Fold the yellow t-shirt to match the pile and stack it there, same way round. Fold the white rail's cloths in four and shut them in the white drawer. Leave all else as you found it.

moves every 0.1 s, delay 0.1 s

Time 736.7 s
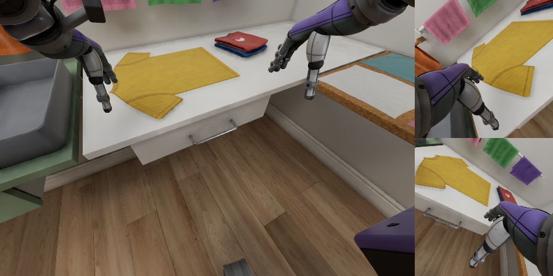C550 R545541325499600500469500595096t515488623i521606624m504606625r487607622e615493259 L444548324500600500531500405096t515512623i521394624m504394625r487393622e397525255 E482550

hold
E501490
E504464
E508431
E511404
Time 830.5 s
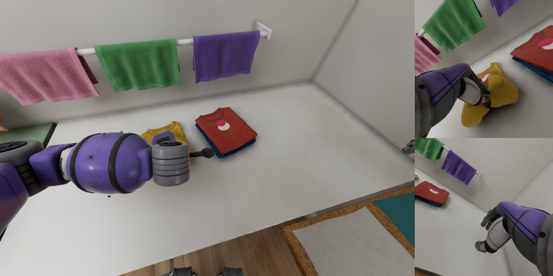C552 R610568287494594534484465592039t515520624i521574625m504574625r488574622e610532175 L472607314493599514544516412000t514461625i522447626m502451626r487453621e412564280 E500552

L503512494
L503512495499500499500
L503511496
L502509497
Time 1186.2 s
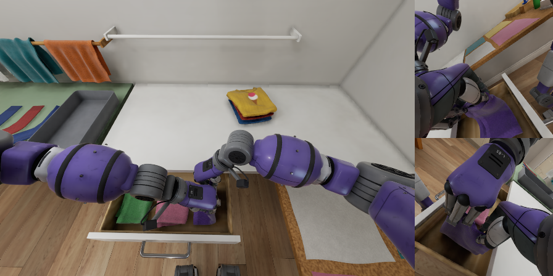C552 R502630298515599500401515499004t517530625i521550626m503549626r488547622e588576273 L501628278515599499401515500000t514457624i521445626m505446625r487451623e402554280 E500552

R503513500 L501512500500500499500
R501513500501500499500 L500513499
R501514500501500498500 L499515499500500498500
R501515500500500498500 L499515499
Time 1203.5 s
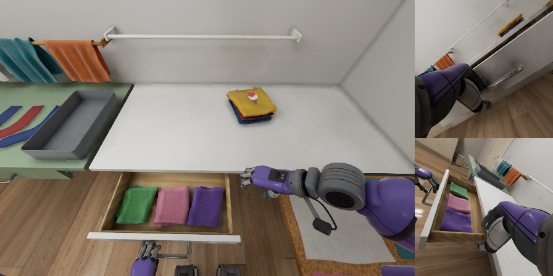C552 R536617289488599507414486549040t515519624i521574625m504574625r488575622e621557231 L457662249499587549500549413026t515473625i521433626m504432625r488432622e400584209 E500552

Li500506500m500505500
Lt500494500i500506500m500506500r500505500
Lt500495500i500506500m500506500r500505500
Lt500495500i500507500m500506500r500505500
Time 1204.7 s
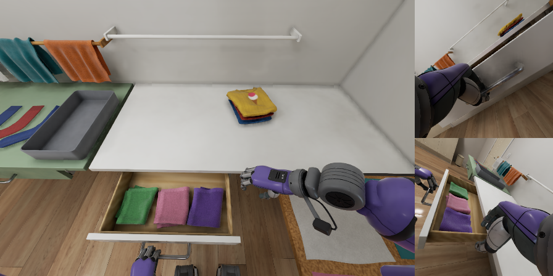C552 R536617289488599507414486549040t515519624i521574625m504574625r488575622e621557231 L457662249499587549500549413000t516456623i523448626m504451623r487449621e400584209 E500552

Lt504467481i496523488r501505498
Lt505468481
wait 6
L500497499
Lt505468482i498524488
hold
hold
L499498501t505467480i498523488
L498499504
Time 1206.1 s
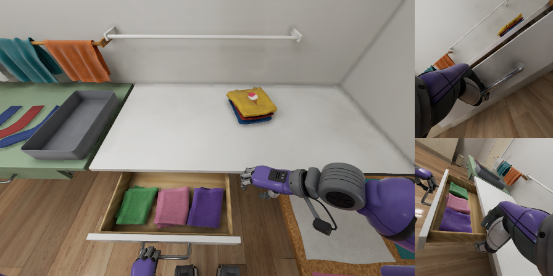C552 R536617289488599507414486549040t515519624i521574625m504574625r488575622e621556231 L457662249499587549500549413000t515456623i521448625m505452622r488449622e400584209 E500552

L498499508499500501500
L498499511t505467481r501505498
L498499513
L498499513
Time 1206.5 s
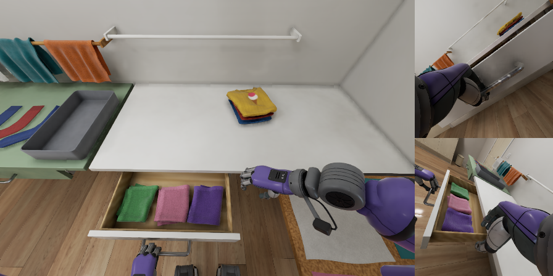C552 R536617289488599507414486549040t515519624i521574625m504574625r488575622e621557231 L457663254499588548499548412000t515456623i521449625m505452622r488450621e400584210 E500552

L499498514
L499498515
L499498516
L499498516
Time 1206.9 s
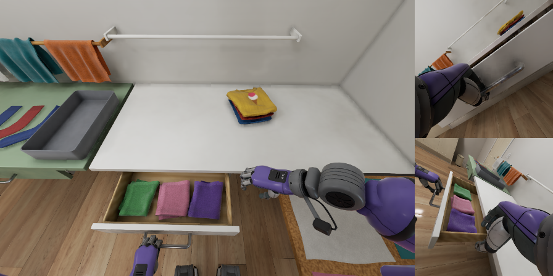C552 R536617289488599507414486549040t515519624i521574625m504574625r488575622e621557231 L457663259499588548499548412000t515456623i521449625m505452622r488450621e399584212 E500552

L499498517
L499498519
L499498519
L499498520501500500500
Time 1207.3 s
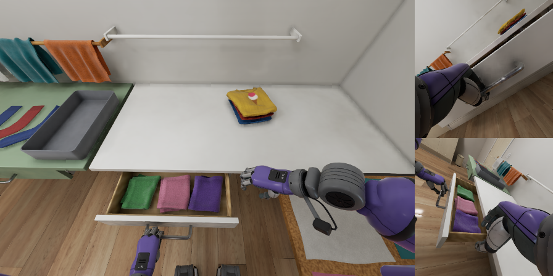C552 R536617289488599507414486549040t515519624i521574625m504574625r488575622e621557231 L457663265499588548499548412000t515456623i521449625m505452622r488450621e399585215 E500552

L499498520
L499498520
L499498520
L499498521
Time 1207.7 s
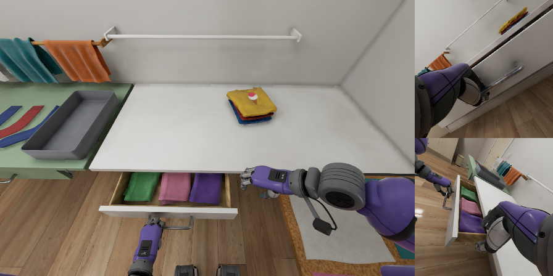C552 R536617289488599507414486549040t515519624i521574625m504574625r488575622e621557231 L457663274499587549499549413000t515456623i521449625m505452622r488451621e400586218 E500552

L499498522
L499498521
L498498521
L498498521
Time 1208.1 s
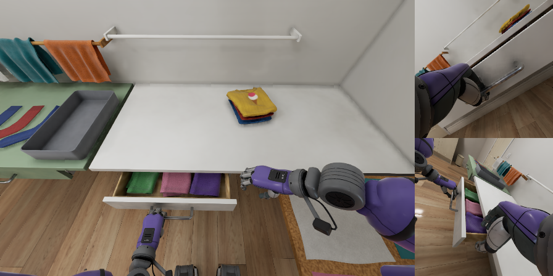C552 R536617289488599507414486549040t515519624i521574625m504574625r488575622e621557231 L457663282499587549499549413000t515456623i521449625m505452622r488451621e400586221 E500552

L499498520
L499498520
L498498520
L498498520
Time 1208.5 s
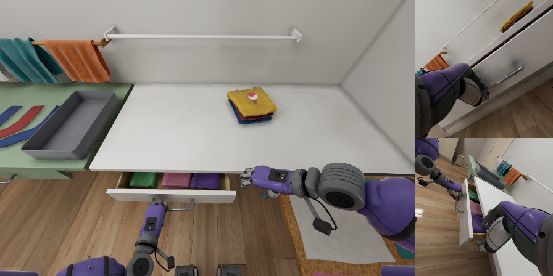C552 R536617289488599507414486549040t515519624i521574625m504574625r488575622e621557231 L457663290499587549499549413000t515456623i521449625m505452622r488451621e401587224 E500552

L498498519
L498498518
L499498518
L499498517
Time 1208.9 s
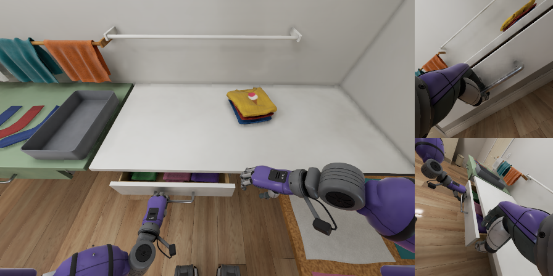C552 R536617289488599507414486549040t515519624i521574625m504574625r488575622e621557231 L458663297499587549499549413000t515456623i521449625m505452622r488451621e402588227 E500552

L498498516
L498498515
L498498514
L498498513
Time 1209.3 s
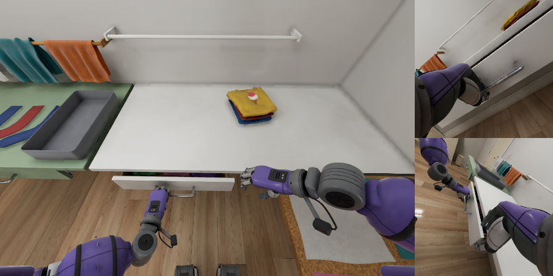C552 R536617289488599507414486549040t515519624i521574625m504574625r488575622e621557231 L458663302499587549499549413000t515456623i521449625m505452622r488451621e403589229 E500552

L498498513
L498498511
L498498508
L498498505
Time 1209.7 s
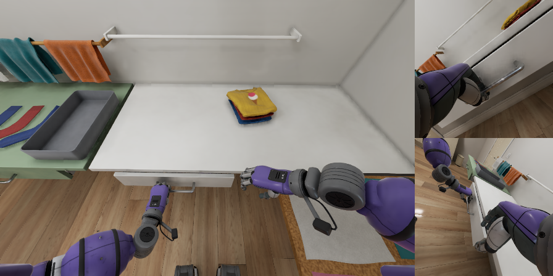C552 R536617289488599507414486549040t515519624i521574625m504574625r488575622e621557231 L458663305499587549499549413000t515455623i521449625m505452622r488451621e404589231 E500552

hold
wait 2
L498498503
L498498505
L498498506
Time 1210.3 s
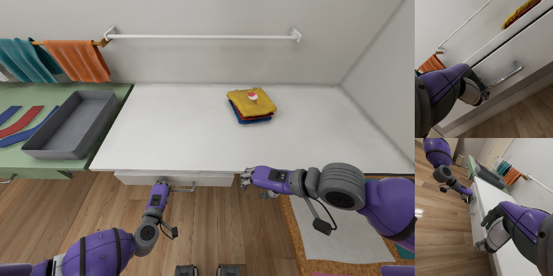C552 R536617289488599507414486549040t515519624i521574625m504574625r488575622e621557231 L458663306499587549499549413000t515455623i521449625m505452622r488451621e404590231 E500552

L498498506
L498498504
L498498503
L500499498t505469482r501505497
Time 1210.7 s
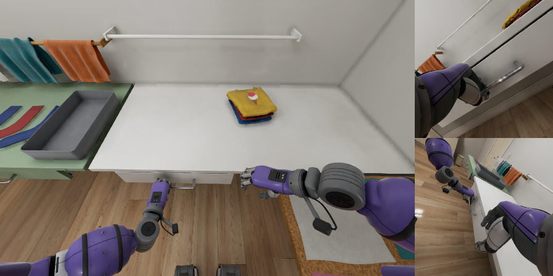C552 R536617288488599507414487549040t515519624i521574625m504574625r488575622e621556231 L458663309499587549499549413000t515454622i521447626m505452622r488450622e404590232 E500552

Lr501505498
hold
L499498493
Lr500506497
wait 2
L499498494
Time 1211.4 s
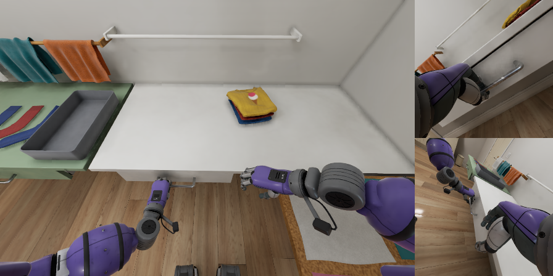C552 R536617288488599507414487549040t515519624i521574625m504574625r488575622e621556231 L458663309499587549499549413000t516453622i521446626m504452622r487449622e405590232 E500552

hold
L499497495
L499498496
L499498497
L499497498
L499497499
hold
Lt505469481
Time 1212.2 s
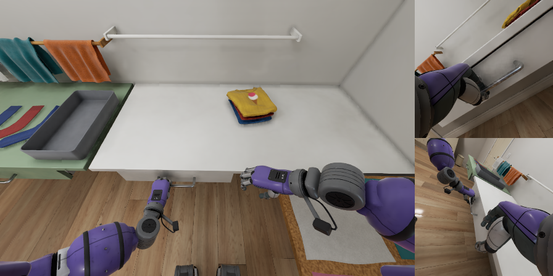C552 R536617288488599507414486549040t515519624i521574625m504574625r488575622e621556231 L458663310499587549499549413000t516454622i521447626m504452622r487450621e405590233 E500552

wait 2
L500500499
hold
L500499499r501504498
Lt505470482
L500500500
hold
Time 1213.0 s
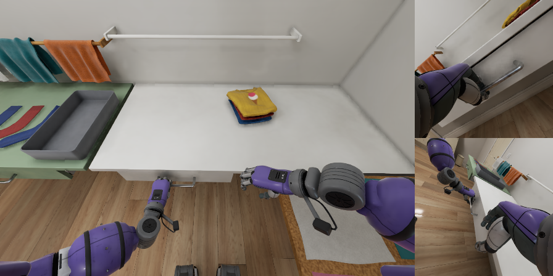C552 R536617289488599507414486549040t515519624i521574625m504574625r488575622e621557231 L458663310499587549499549413000t515453622i521447626m504452622r488450621e405590233 E500552

Lr501503499
Lt504471481
Lt504474484i498521490m500504498
Lt501489494i500509497m500501499r500501499
Lt499503500i501498501m499499501r499500500
Lt499503500i501497501m500498501r500499500
Lt499504499i500497500m499497500r500498500
Li500497500m500497500r500497500
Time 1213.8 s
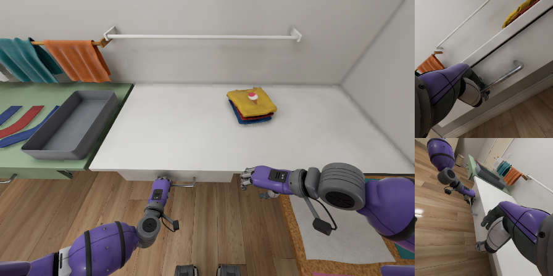C552 R536617289488599507414486549040t515519624i521574625m504574625r488575622e621557231 L458663310499587549499549413000t515456622i523444627m504450623r488449621e405590233 E500552

Lt499505500i500496499m500495500r500495500
Lt499512502i499491500m500489502r499487500
Lt500515502i499489499m500485502r500484500
Lt500513502m500488502r500488500
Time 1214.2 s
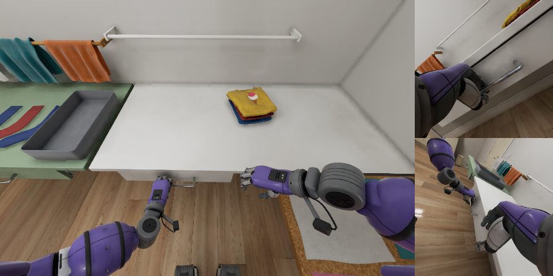C552 R536617289488599507414486549040t515519624i521574625m504574625r488575622e621557231 L458663310499587549499549413010t514465622i522437626m504441624r487440621e405590233 E500552

hold
Li500499500
Lt500501501m500499500
Lt501500501
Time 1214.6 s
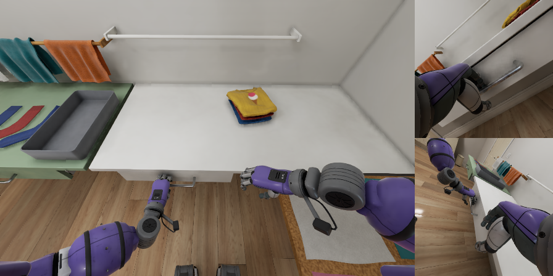C552 R536617289488599507414486549040t515519624i521574625m504574625r488575622e621557231 L458663310499587549499549413028t515474624i521432626m504432625r487431621e405590233 E500552

hold
hold
Li499501500
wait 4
L499496498
L499491495501500499500
L499488492
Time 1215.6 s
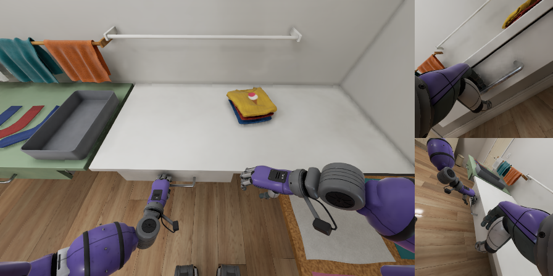C552 R536617289488599507414486549040t515519624i521574625m504574625r488575622e621557231 L458661309500587549499549413028t515474624i521432626m504432625r487431621e404590232 E500552

L499487491
L500486491
L500487492501499500500
L500489493501499499500
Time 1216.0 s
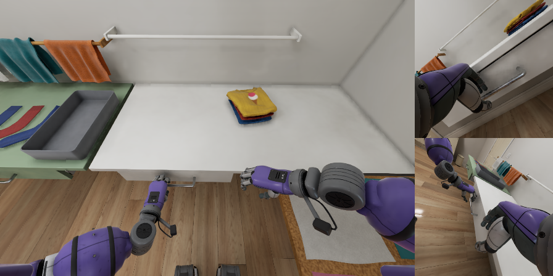C552 R536617289488599507414486549040t515519624i521574625m504574625r488575622e621557231 L458655306500586550500550414028t515474624i521432626m504432625r487431621e401587230 E500552

L500490494
L499493496
hold
L500500500
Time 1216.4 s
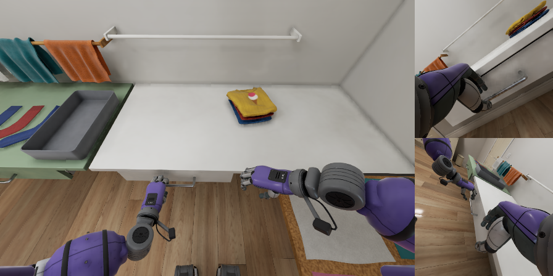C552 R536617289488599507414486549040t515519624i521574625m504574625r488575622e621557231 L457653304500586551501551414028t515474624i521432626m504432625r487431621e399586228 E500552

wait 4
L500501500
hold
L500501500
hold
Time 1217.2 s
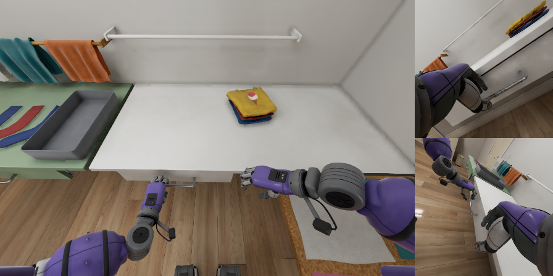C552 R536617289488599507414486549040t515519624i521574625m504574625r488575622e621557231 L457653304500586551501551414028t515474624i521432626m504432625r487431621e399586228 E500552

hold
L499495497t500504500i500496500m500496500r500496500
L498491494499500500500t500509500i500491500m500491500r500491500
L497488491t500514500i500486500m500486500r500487500
L496486490498500500500t500512500i500488500m500488500r500488500
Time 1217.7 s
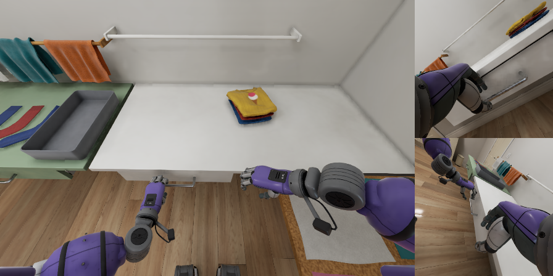C552 R536617289488599507414486549040t515519624i521574625m504574625r488575622e621557231 L457650301500587550501550413045t515483625i521423626m504423625r487422621e397584227 E500552

L496484488t500508500e487487499
L495483486498500500500e486485498
L494483485498501500500
L493482484498501501500
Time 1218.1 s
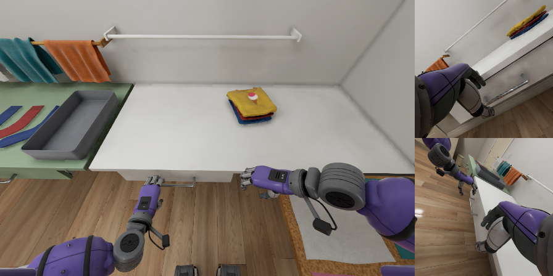C552 R536617289488599507414486549040t515519624i521574625m504574625r488575622e621557231 L455644297500588547501547412059t515490625i521416626m504416625r487415621e392578226 E500552

L492483483498500501500
L492484483
L491485483498500500500
L491486484
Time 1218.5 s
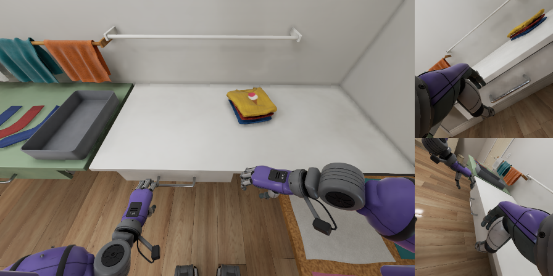C552 R536617289488599507414486549040t515519624i521574625m504574625r488575622e621557231 L452637289500589545500545411059t515490625i521416626m504416625r487415621e386571223 E500552

L492488485498500499500
L492490486
L492492488499500500500
L494493490
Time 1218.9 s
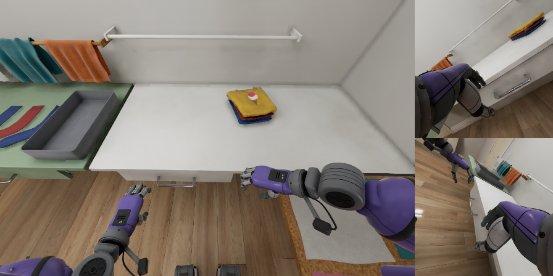C552 R536617289488599507414486549040t515519624i521574625m504574625r488575622e621557231 L447631282500590543500543410059t515490625i521416626m504416625r487415621e382564222 E500552

L497496495
L499499498
hold
hold
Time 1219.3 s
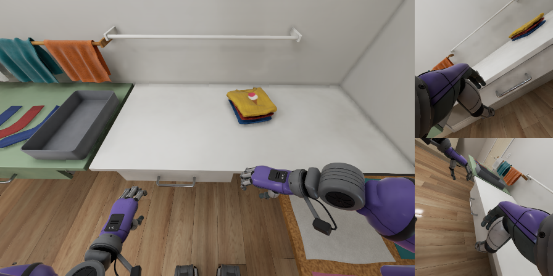C552 R536617289488599507414486549040t515519624i521574625m504574625r488575622e621557231 L447630281500590543500543410059t515490625i521416626m504416625r487415621e381562222 E500552

hold
hold
hold
hold
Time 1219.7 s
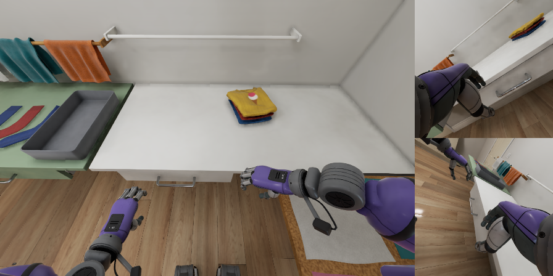C552 R536617289488599507414486549040t515519624i521574625m504574625r488575622e621557231 L447630281500590543500543410059t515490625i521416626m504416625r487415621e382562222 E500552

hold
hold
hold
hold
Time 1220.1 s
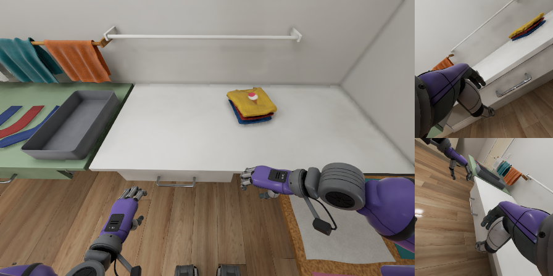C552 R536617289488599507414486549040t515519624i521574625m504574625r488575622e621557231 L447630281500590543500543410059t515490625i521416626m504416625r487415621e382562222 E500552

done
